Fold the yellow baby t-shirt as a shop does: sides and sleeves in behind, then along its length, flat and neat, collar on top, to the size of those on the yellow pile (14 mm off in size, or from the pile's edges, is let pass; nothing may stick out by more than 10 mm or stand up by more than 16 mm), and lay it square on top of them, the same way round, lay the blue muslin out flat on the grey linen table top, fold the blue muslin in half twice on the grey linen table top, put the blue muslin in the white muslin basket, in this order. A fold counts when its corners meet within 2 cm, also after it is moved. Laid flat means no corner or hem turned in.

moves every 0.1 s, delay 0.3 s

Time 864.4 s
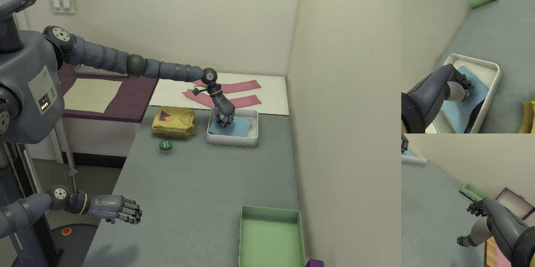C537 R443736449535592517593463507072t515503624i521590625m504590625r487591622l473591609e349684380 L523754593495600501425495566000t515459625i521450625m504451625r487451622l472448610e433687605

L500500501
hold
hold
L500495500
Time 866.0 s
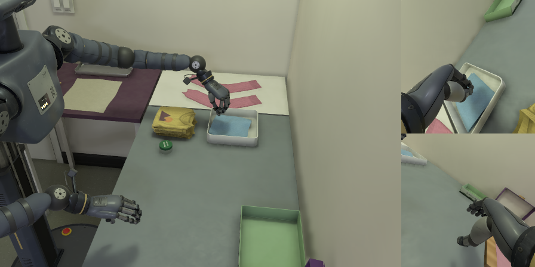C537 R443736449535592517593463507072t515503624i521590625m504590625r487591622l473591609e349684380 L520734593509599496418510557000t514457623i521449626m504451625r488449622l472448609e419686621

Lm500500499
L499499499t500498500i500501500m500499500r500499500l500499500
L497497497t500511503i501488503m500488503r499487503l497489502
L495495494499499499500t500536504i502468504m499467505r499466505l496471502
L491492490498497498500t501549500i500454500m500450501r499455501l497456495
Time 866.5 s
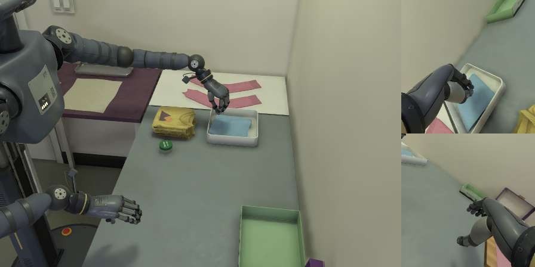C537 R443736449535592517593463507072t515503624i521590625m504590625r487591622l473591609e349684380 L519733593510599495418511556000t514459623i521449625m504451625r488449622l472447609e418686622

L487488486498497498500t501541496i499459495m500462498r501465498l503462491
L484485483498497498500m501480497l504479492
L481485480497496498500m500490498r501488497l503491495
L481487480496496497500m500494498
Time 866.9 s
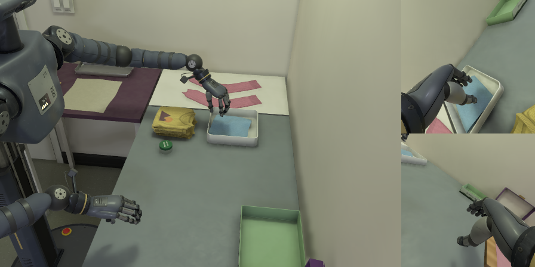C537 R443736449535592517593463507072t515503624i521590625m504590625r487591622l473591609e349684380 L517731590511599494417513554057t514490628i523418629m503419630r486417627l468418611e415686624

L481489480497496497500
L481492480497496498500m500498499
L481495479497496498500
L480498479497497498500
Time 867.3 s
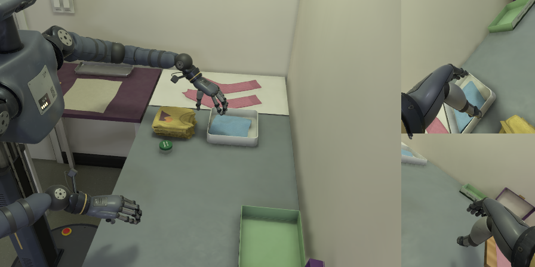C537 R443736449535592517593463507072t515503624i521590625m504590625r487591622l473591609e349684380 L510724581516598490415519549096t515512623i521399626m504395626r487395622l472398603e409685629

L480499479497498498500
L480500479498498498500
L480501479498498499500
L480501479498498499500
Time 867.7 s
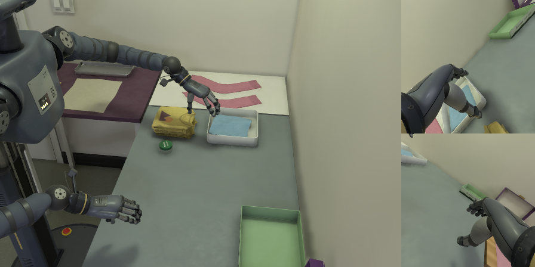C537 R443736449535592517593463507072t515503624i521590625m504590625r487591622l473591609e349684380 L501722572520597487413524543096t515512623i521399626m504394625r487393622l472398603e403685632

L479500479498498499500
L479500479498498499500
L479500479498498498500
L479501478498498498500
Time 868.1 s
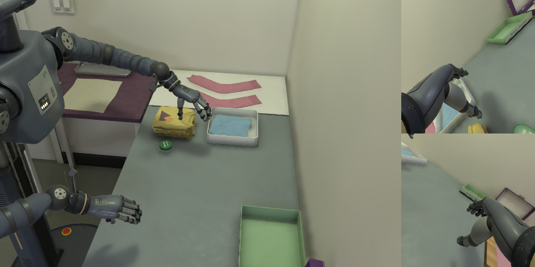C537 R443736449535592517593463507072t515503624i521590625m504590625r487591622l473591609e349684380 L492722563523596485412527539096t515512623i521399626m504394625r487393622l472398603e399689631

L479501478498497499500
L478500479498497499500
L478500478498498498500
L478500478498498498500
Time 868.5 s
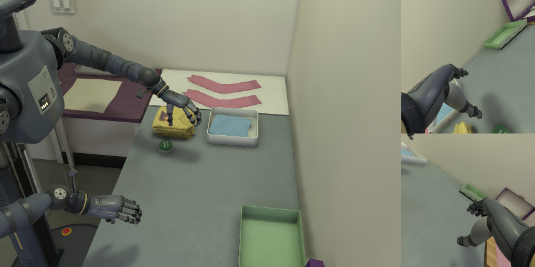C537 R443736449535592517593463507072t515503624i521590625m504590625r487591622l473591609e349684380 L483722553526595483412531535096t515512623i521399626m504394625r487393622l472397603e395695629

L478500479498498499500
L479501480499498499500
L482501482499499499500
L487500487499499499500e495508492
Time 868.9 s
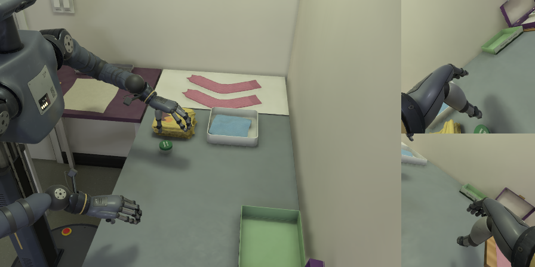C537 R443736449535592517593463507072t515503624i521590625m504590625r487591622l473591609e349684380 L474722543530594481411534530096t515512623i521399626m504394625r487393622l472397603e390703623

L491500492499499500500e497505495
L496500496
hold
hold
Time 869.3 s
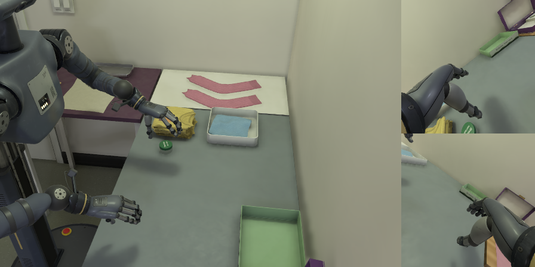C537 R443736449535592517593463507072t515503624i521590625m504590625r487591622l473591609e349684380 L466722536532593480411536527096t515512623i521398626m504394625r487393622l472397603e387709617

hold
hold
hold
hold
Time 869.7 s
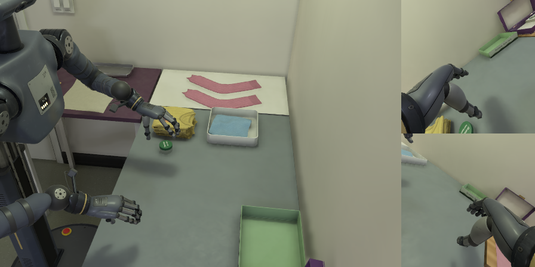C537 R443736449535592517593463507072t515503624i521590625m504590625r487591622l473591609e349684380 L465722534531593479411536527096t515512623i521398626m504394625r487393622l472397603e386710617

hold
hold
hold
hold
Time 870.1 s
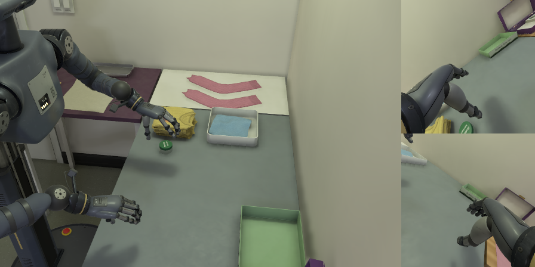C537 R443736449535592517593463507072t515503624i521590625m504590625r487591622l473591609e349684380 L465722534531593479411536527096t515512623i521398626m504394625r487393622l472397603e386710617

hold
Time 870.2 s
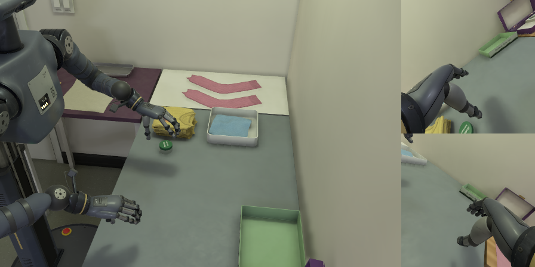C537 R443736449535592517593463507072t515503624i521590625m504590625r487591622l473591609e349684380 L465722534531593479411536527096t515512623i521398626m504394625r487393622l472397603e386710617

hold
hold
hold
hold
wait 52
done
